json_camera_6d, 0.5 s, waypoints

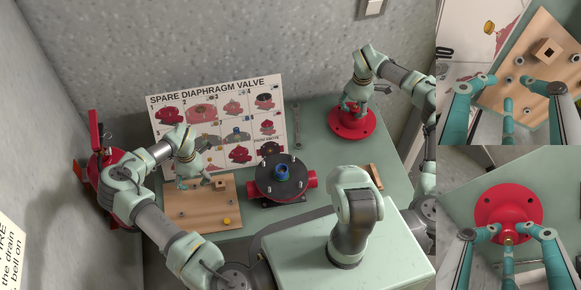R 467 -121 1527, 9 57 82, -69 63 -36, 26, tips 0 -21 146, 18 11 146, -18 11 146. L -81 116 1463, 9 57 82, 94 21 -25, 47, tips 0 31 147, 27 -15 147, -27 -16 146. Camera 1307, -10 -56 -82
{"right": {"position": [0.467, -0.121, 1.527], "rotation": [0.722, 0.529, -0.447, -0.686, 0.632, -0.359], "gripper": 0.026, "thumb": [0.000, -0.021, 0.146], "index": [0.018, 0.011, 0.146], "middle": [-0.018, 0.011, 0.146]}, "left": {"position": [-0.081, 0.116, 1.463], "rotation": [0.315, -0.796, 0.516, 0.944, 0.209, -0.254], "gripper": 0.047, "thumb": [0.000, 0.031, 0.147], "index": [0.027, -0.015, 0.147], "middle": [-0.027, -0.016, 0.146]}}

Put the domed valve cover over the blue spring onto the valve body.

{"right": {"position": [0.448, -0.179, 1.431], "rotation": [0.740, 0.513, -0.436, -0.667, 0.647, -0.371], "gripper": 0.011, "thumb": [0.000, 0.009, 0.128], "index": [-0.016, -0.009, 0.118], "middle": [0.019, -0.010, 0.116]}, "left": {"position": [-0.081, 0.117, 1.463], "rotation": [0.315, -0.797, 0.515, 0.944, 0.209, -0.254], "gripper": 0.046, "thumb": [0.000, 0.031, 0.147], "index": [0.027, -0.015, 0.147], "middle": [-0.027, -0.016, 0.146]}}
